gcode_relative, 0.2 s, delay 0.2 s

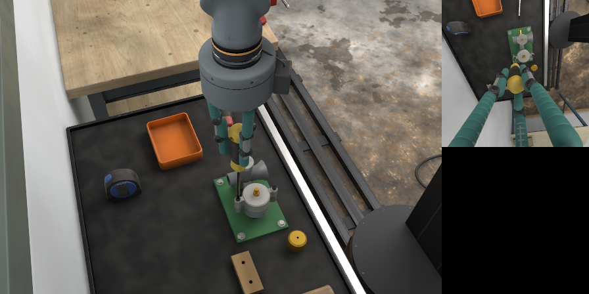R 691 31 1203, -2 0 -100, -84 -55 2, 31. Base. Camera 850 456 1775, -18 -60 -78, -95 32 -2

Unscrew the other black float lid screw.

G91 G1 X0.3 Y-0.2 Z7.0 A0.0 B0.0 C-2.1 S0.9
